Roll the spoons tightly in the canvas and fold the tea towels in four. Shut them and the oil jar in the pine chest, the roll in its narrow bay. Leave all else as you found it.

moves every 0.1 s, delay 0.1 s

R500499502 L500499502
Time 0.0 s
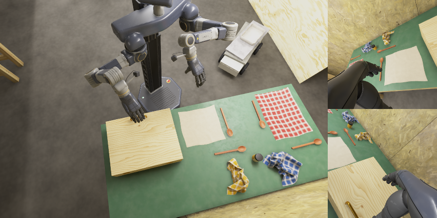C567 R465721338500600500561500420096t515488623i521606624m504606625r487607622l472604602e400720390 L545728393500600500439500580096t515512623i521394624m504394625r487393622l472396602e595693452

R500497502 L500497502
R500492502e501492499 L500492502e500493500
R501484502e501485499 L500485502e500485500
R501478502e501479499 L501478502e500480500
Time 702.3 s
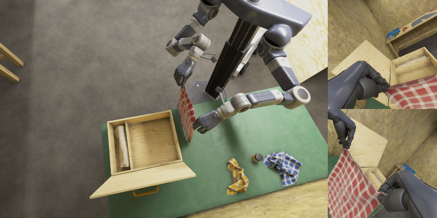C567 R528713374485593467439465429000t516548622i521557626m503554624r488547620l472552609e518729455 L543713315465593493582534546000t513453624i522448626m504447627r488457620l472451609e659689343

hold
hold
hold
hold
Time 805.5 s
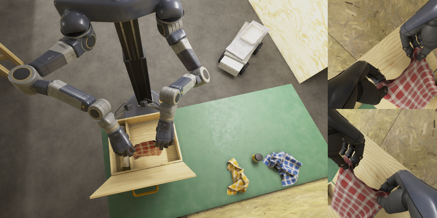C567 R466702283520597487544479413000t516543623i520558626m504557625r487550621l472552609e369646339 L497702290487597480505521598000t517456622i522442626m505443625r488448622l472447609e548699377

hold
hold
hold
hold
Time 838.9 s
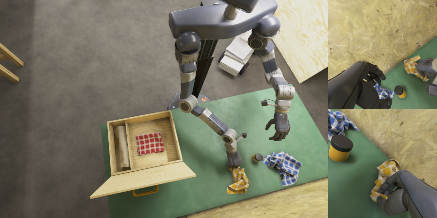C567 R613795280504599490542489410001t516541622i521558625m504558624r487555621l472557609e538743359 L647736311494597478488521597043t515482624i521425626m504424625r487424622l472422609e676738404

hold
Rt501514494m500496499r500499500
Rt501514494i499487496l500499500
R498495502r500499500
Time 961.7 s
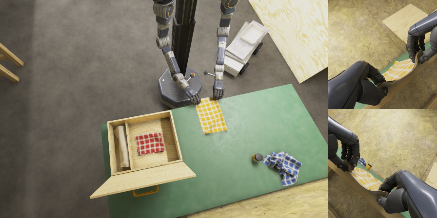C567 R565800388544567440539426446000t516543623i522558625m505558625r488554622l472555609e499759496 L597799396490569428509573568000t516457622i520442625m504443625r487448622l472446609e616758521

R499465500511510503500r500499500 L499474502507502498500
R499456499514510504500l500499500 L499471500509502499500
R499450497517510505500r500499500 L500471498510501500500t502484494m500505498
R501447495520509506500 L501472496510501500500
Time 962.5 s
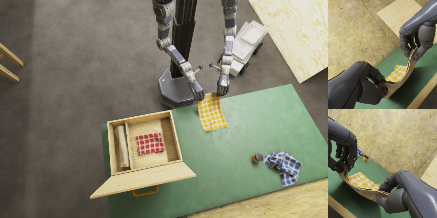C567 R566777385529586458536450421000t516543623i522557625m505558625r488552622l472554609e500759493 L597776393488585449512552584000t516457623i521442626m504444625r487448622l472446609e628755517

R501468490507496504500e531497477 L502468491509496501500e515493468
R502468490507495504500 L502468490509496501500e523487463
R504468490507495504500 L502467489509495501500
R502468489507497503500 L502467489508496501500
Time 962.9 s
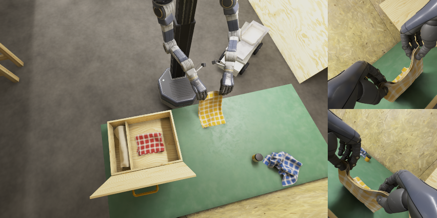C567 R567763381526592470544461419000t516543623i522557625m505558625r488552622l472554609e512758484 L598763389490591461506540592000t516457623i522442626m504444625r487449622l472447609e634752503

R502468489506498503500 L502467489507498501500
R502468489505499502500 L502468490505499500500
R502467490505499501500 L502468490504499500500
R502467490505500501500e517482469 L502468490504500501500e514473469
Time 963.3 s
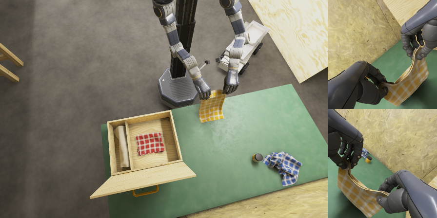C567 R569747375524595480548470417000t516543623i522557625m505558625r488552622l472554609e527751467 L600747383490595470502530595000t516457623i522442626m504444625r487449622l472447609e643741484

R502468489504500501500 L502468489505500501500
R502469489504500501500 L503468489505500501500
R502469490504500501500 L502469490504500501500
R501474492503500501500 L501474492503500501500
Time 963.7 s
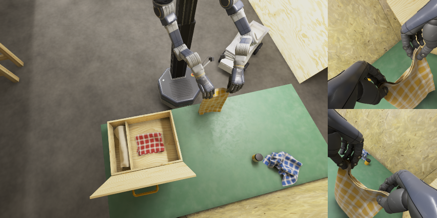C567 R570734370522597486548477415000t516543623i522557625m505558625r488552622l472554609e533742455 L601734378488597477502523597000t516457623i522442626m504444625r487449622l472447609e647729472

R500481495502500501500 L500481495502500501500
R500490498 L500490498
hold
L500499501
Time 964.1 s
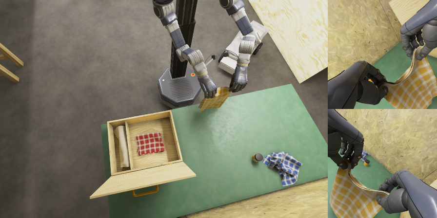C567 R570729368521597488548479415000t516543623i522557625m505558625r488552622l472554609e535738451 L601729377487597479502521598000t516457623i522442626m504444625r487449622l472447609e647725468

hold
hold
hold
hold
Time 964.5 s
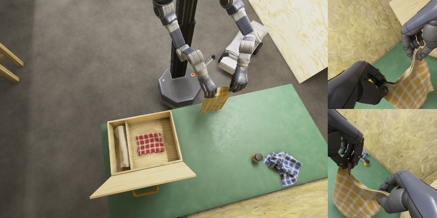C567 R570729368521597488548479415000t516543623i522557625m505558625r488552622l472554609e535738451 L601729376487597479502521598000t516457623i522442626m504444625r487449622l472447609e647725468

hold
hold
hold
R499497501 L499497501
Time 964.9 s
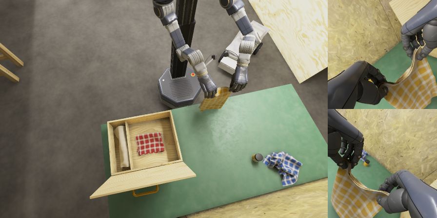C567 R570729368521597488548479415000t516543623i522557625m505558625r488552622l472554609e535738451 L601729377487597479502521598000t516457623i522442626m504444625r487449622l472447609e647725468

R499492501e501491499 L499492501e501490499
R499485501e501483499 L499485501e501482499
R499478502e501478499 L499478502e500478499
R499474502e501476497 L499474502e500476497
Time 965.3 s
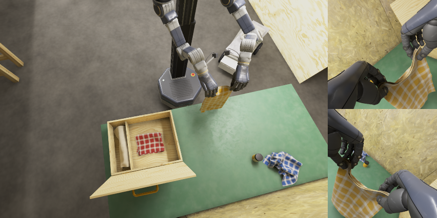C567 R570723368521597488548479415000t516543623i522557625m505558625r488552622l472554609e535732451 L601723376487597479501521598000t516457623i522442626m504444625r487449622l472447609e647719468

R499474501e501476496 L499474501e500476497
R499478501e500478498 L499478501e499479498
R499479501e500478499 L499479501e499479499
R499478501e500478499 L499478501e499478499
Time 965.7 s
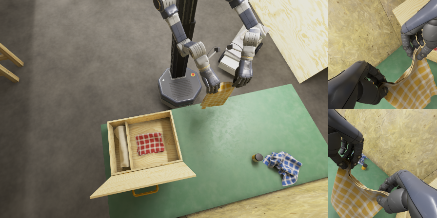C567 R570714368521597488548479415000t516543623i522557625m505558625r488552622l472554609e536725450 L601714377487597479501521598000t516457623i522442626m504444625r487449622l472447609e648712468

R499479501e500478499 L499479501e499478499
R499479502e500478499 L499479501e499479499
R499480502e500479499 L499479501e499479499
R499484501e499481501 L499483502e499481501
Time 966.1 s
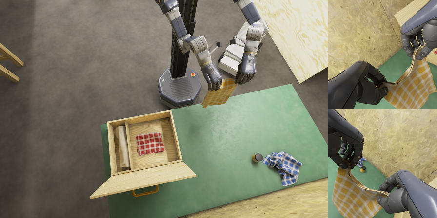C567 R570704369521597488548479415000t516543623i522557625m505558625r488552622l472554609e536713450 L601703376487597479502521598000t516457623i522442626m504444625r487449622l472447609e647700468

R499491501e499487501 L499491502e499488502
hold
hold
hold
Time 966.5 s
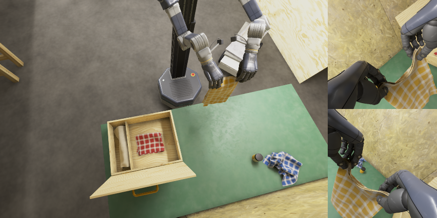C567 R570702369521597488548479415000t516543623i522557625m505558625r488552622l472554609e535710451 L601702377487597479502521598000t516457623i522442626m504444625r487449622l472447609e647698469

hold
hold
hold
B501498500
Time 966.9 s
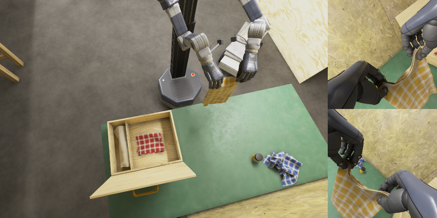C567 R570702368521597488548479415000t516543623i522557625m505558625r488552622l472554609e535710451 L601701377487597479502521598000t516457623i522442626m504444625r487449622l472447609e647697468

L499499501 B504493500
B509485500
B513477500
B517470500
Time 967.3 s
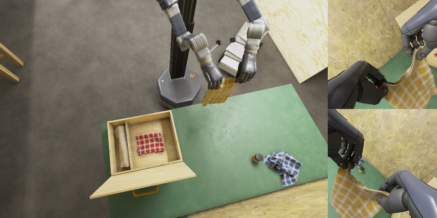C567 R566701365520597487548479415000t516543623i522557625m505558625r488552622l472554609e530710446 L597701373487597479501522598000t516457623i522442626m504444625r487449622l472447609e642697464

R495500498501500499500 B520464500
R497499500 B524459500
B527454500
B529449501
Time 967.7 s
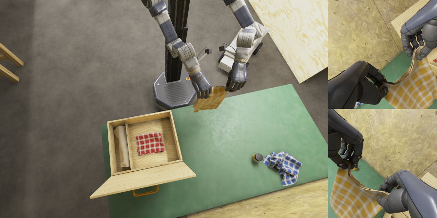C567 R550701350521597488548479415000t516543623i522557625m505558625r488552622l472554609e515710432 L581701358487597479502521598000t516457623i522442626m504444625r487449622l472447609e627697450

B531445501
B533442500
B534440500
B534439500
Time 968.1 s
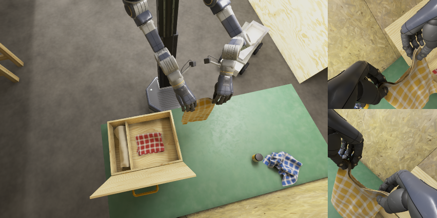C567 R529701331521597488548479415000t516543623i522557625m505558625r488552622l472554609e494710413 L560701339487597479501521598000t516457623i522442626m504444625r487449622l472447609e606697431

B534439500
B534440500
B534442500
B532445500
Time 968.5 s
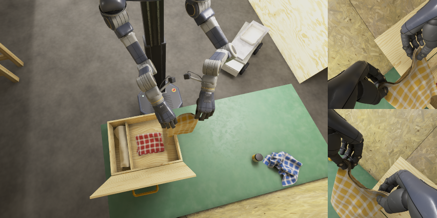C567 R507701310521597488548479415000t516543623i522557625m505558625r488552622l472554609e472710393 L538701319487597479501521598000t516457623i522442626m504444625r487449622l472447609e584697411

B530448500
B527452501
B524457501
B521463500
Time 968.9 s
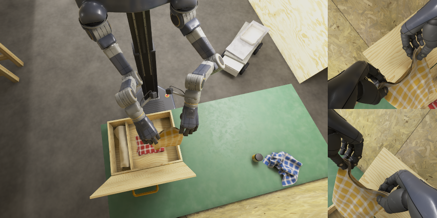C567 R488702294522597489548479415000t516543623i522557625m505558625r488552622l472554609e454710376 L519702302487597479501521598000t516457623i522442626m504444625r487449622l472447609e566697394

B518469500
B514476500
B509483500
B505491500
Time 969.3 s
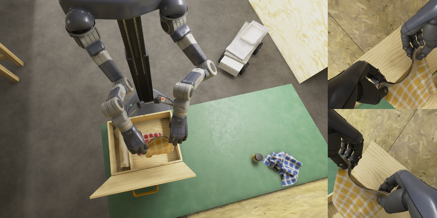C567 R479702285522597489548479415000t516543623i522557625m505558625r488552622l472554609e446710369 L510702294487597479501521598000t516457623i522442626m504444625r487449622l472447609e558697387

hold
hold
hold
hold
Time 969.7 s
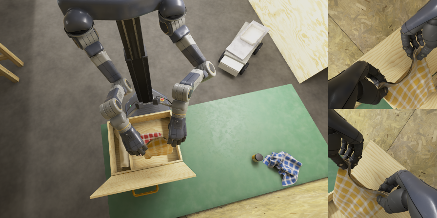C567 R479701285521597488549479415000t516543623i522557625m505558625r488552622l472554609e444710367 L510701294487597479501521598000t516457623i522442626m504444625r487449622l472447609e556697385

hold
hold
hold
hold
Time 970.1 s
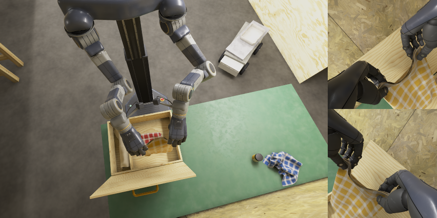C567 R479702285521597489548479415000t516543623i522557625m505558625r488552622l472554609e444710367 L510702293487597479501521598000t516457623i522442626m504444625r487449622l472447609e556697385

hold
hold
hold
hold
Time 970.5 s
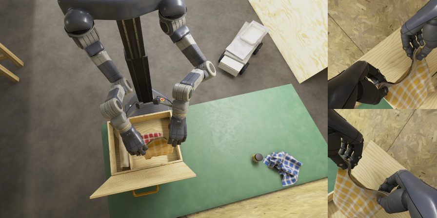C567 R479701285521597488549479415000t516543623i522557625m505558625r488552622l472554609e444710367 L510701293487597479501521598000t516457623i522442626m504444625r487449622l472447609e556697385

hold
hold
hold
hold
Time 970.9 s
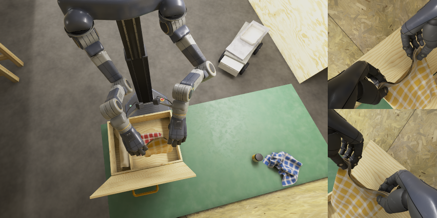C567 R479701285521597488549479415000t516543623i522557625m505558625r488552622l472554609e444710367 L510701293487597479501521598000t516457623i522442626m504444625r487449622l472447609e556697385

hold
hold
hold
R495499501500501500500 L495499500500501500500
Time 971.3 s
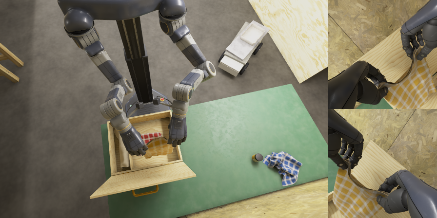C567 R479701285521597488549479415000t516543623i522557625m505558625r488552622l472554609e444710367 L510701293487597479501521598000t516457623i522442626m504444625r487449622l472447609e556697385

R492500502499502500500 L492500500499502500500
R487500503498502500500 L488500500499502499500
R484500503498503500500 L484500500499503499500
R483500503498504500500 L483500499498503500500
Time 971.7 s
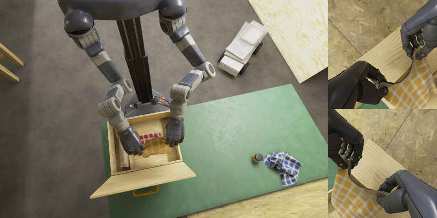C567 R474702285521597486546477414000t516543623i522557625m505558625r488552622l472554609e442712368 L506702292487597478505522597000t516457623i522442626m504444625r487449622l472447609e554697384

R484500503499503499500 L484500499498503500500
R487500503499502499500 L487500499499503500500
R490501502499502500500 L491500500499502500500
L495500501
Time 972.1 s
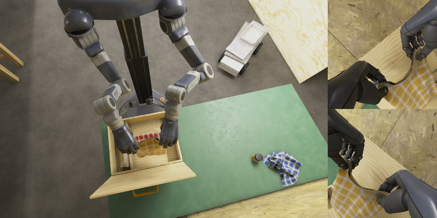C567 R469702286521596483542476413000t516543623i522557625m505558625r488552622l472554609e441714370 L501702291486596477508524597000t516457623i522442626m504444625r487449622l472447609e553698382

hold
hold
hold
hold
L499499501
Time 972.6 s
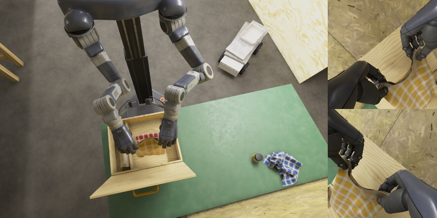C567 R469702286521596483542476412000t516543623i522557625m505558625r488552622l472554609e440714370 L500702291486596477508524597000t516457623i522442626m504444625r487449622l472447609e552698382

L498498501
hold
hold
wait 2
R499501502 L499502501
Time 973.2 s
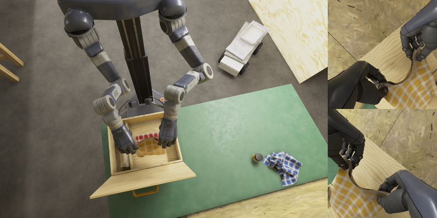C567 R469702286521596483542476412000t516543623i522557625m505558625r488552622l472554609e440714370 L500702291486596477508525597000t516457623i522442626m504444625r487449622l472447609e552698382

R499507502e501507500 L499508501e501506499
R499515501e501516499 L499515501e501514499
R499522501e500521500 L500521501e500521500
R499525500e499522501 L500524501e499523501
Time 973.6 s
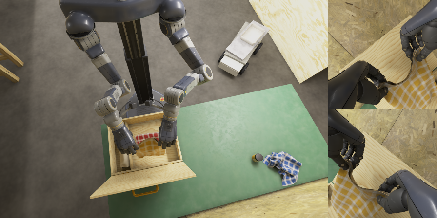C567 R469708286521596483542476412000t516543623i522557625m505558625r488552622l472554609e440720370 L499708291486596477508525597000t516457623i522442626m504444625r487449622l472447609e552704382

R499524501e499522501 L500524501e500522501
R499521501e499521500 L499521502e500521500
R499518502e500519499 L499518502e500519499
R499517502e501519498 L499518502e500519499
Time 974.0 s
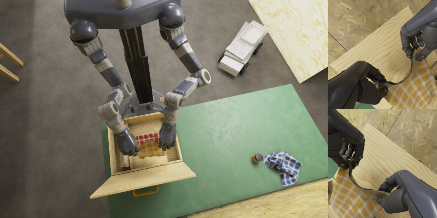C567 R469719286521596483542476412000t516543623i522557625m505558625r488552622l472554609e440730371 L499718291486596477508525597000t516457623i522442626m504444625r487449622l472447609e552713383

R500518501e501519498 L500519501e500520499
R500518500e501519498 L500518501e500519498
R499514501e502517496 L499513501e500516496
L499506501
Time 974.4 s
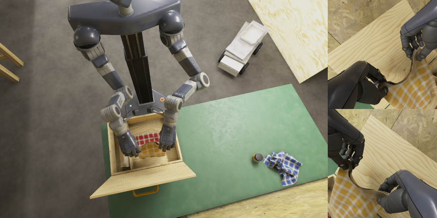C567 R469726286521596483542476412000t516543623i522557625m505558625r488552622l472554609e440738370 L500726291486596477508524597000t516457623i522442626m504444625r487449622l472447609e553721382

R499500501
hold
L499500502
hold
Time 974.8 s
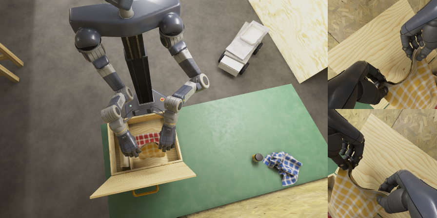C567 R469726286521596483542476412000t516543623i522557625m505558625r488552622l472554609e441739370 L500726291486596477508525597000t516457623i522442626m504444625r487449622l472447609e553722382

hold
hold
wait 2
R499500502 L499500502
R499502506 L499502505
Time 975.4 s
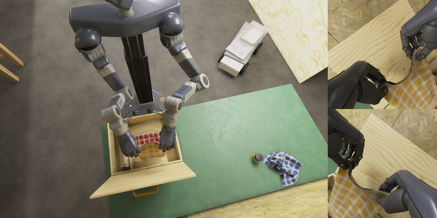C567 R469726286521596483542476412000t516543623i522557625m505558625r488552622l472554609e440739370 L500726291486596477508524597000t516457623i522442626m504444625r487449622l472447609e553722382

R498504510 L498504509500500499500
R497507515 L497507515
R496510518 L497510519
R496511520 L497511520
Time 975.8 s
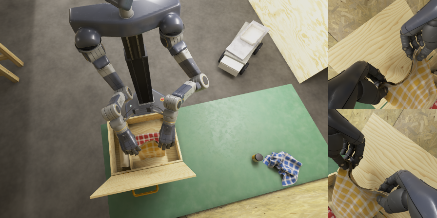C567 R468728289521596483542476412000t516543623i522557625m505558625r488552622l472554609e439741373 L499728295487596477509525597000t516457623i522442626m504444625r487449622l472447609e553724384

R496511520501500500500 L497511520501500500500
R496511519 L496511520502501500500
R496511519502500500500 L496511519
R496510520 L496511519501500500500
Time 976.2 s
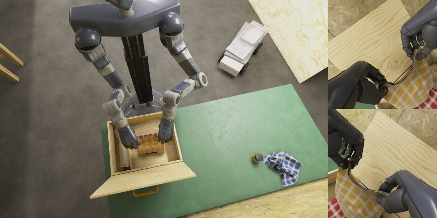C567 R466734299521596484541476412000t516543623i522557625m505558625r488552622l472554609e434747382 L498734304486597478509523597000t516457623i522442626m504444625r487449622l472447609e552731392

R496510520501500501500 L496511520502500500500e500509512
R496511520501500501500 L496511520502500500500e501508512
R497512519502500500500 L496511519
R497512519502500500500 L496511519501500500500
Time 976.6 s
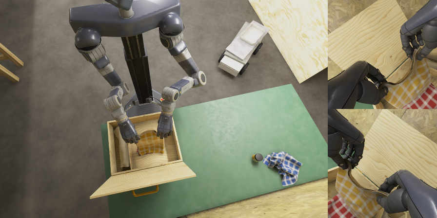C567 R465739307520597486542478412000t516543623i522557625m505558625r488552622l472554609e430751389 L496739312486597480509521597000t516457623i522442626m504444625r487449622l472447609e552736398

R496512519 L497512519502500500500
R496512519501500500500 L497513519
R496512518502500500500 L497513518501500500500
R497512518 L496512518501500500500
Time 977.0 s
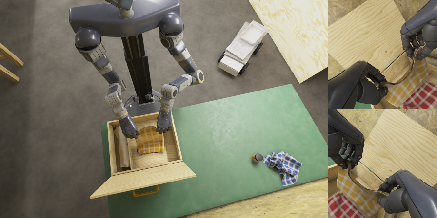C567 R463745315520597488541480411000t516543623i522557625m505558625r488552622l472554609e423754397 L495745320486597482509520598000t516457623i522442626m504444625r487449622l472447609e549742406

R497512518 L497512518502500500500
R497510515501500500500 L497510515
R497507511 L498507511
L499503506
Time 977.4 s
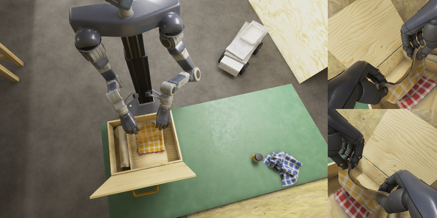C567 R462749321520597489541482411000t516543623i522557625m505558625r488552622l472554609e416756403 L494749327486598483509518598000t516457623i522442626m504444625r487449622l472447609e546746413

R500501502 Le503498500
hold
hold
hold
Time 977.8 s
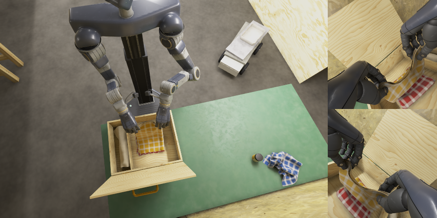C567 R462750322520597489541482411000t516543623i522557625m505558625r488552622l472554609e416756403 L494750328486598483509518598000t516457623i522442626m504444625r487449622l472447609e547745413

hold
R498502504 L498502504
R498505508501500501500 L498506508501500500500
R497509512 L497509512
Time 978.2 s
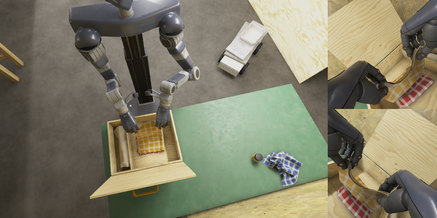C567 R462751323520598490541482411000t516543623i522557625m505558625r488552622l472554609e415756404 L493751329486598484509518598000t516457623i522442626m504444625r487449622l472447609e546746414

R497511514501500500500 L497511514501500501500
R497513516502500500500 L496513516502500501500
R496513515 L496513516
R496512514502500501500 L497513514502500500500
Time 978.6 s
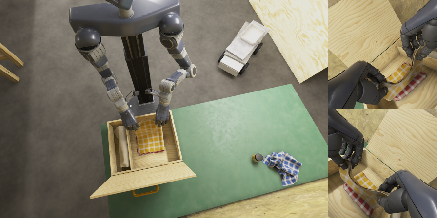C567 R460757330519598492542485410000t516543623i522557625m505558625r488552622l472554609e407756411 L492757335485598486509515598000t516457623i522442625m504444625r487449622l472447609e540750424

R497512513 L497513512
R498513508502499500500 L497513509502500500500
R498513504503500500500 L498512504502500501500
R499513497503500501500 L499513498503500501500
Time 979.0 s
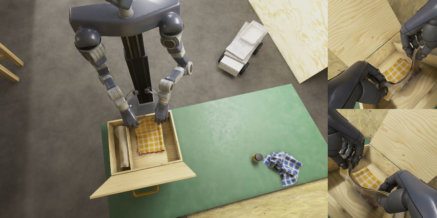C567 R459762333518598495542488410000t516543623i522557625m505558625r488552622l472554609e402756414 L491762339484598488508513599000t516457623i522442625m504444625r487449622l472447609e538752429

R501512491503500501500 L501512492504500500500
R502510486504500500500 L502511487504500500500
R502508484505500500500 L503509484505500501500
R502507483505500501500 L503507482505500501500
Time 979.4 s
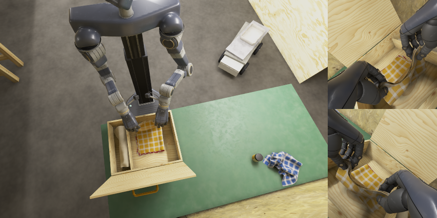C567 R460767328517598502542494410000t516543623i522557625m505558625r488552622l472554609e408756410 L491768334483598495508506599000t516457623i522442625m504444625r487449622l472447609e538751424

R503507482505500502500 L503506482505500501500
R503506482506500502500 L503506482506499501500
R503506482507500501500 L503506481507499501500
R502507481507500501500 L503507481507500502500
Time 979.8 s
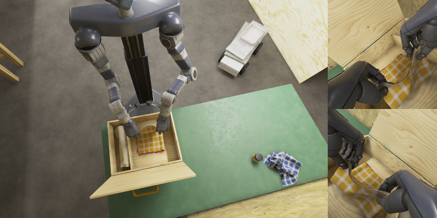C567 R462770320515598511542504409000t516543623i522557625m505558625r488552622l472554609e418756401 L493771325482598505508496600000t516457623i522442625m504444625r487449622l472447609e544746411

R503507482507500501500 L503507482507500502500
R503508483507500501500e522493479 L503508483506500501500e507486476
R502509483506500501500 L503509483506500501500
R502511484506500501500 L503510484506500501500
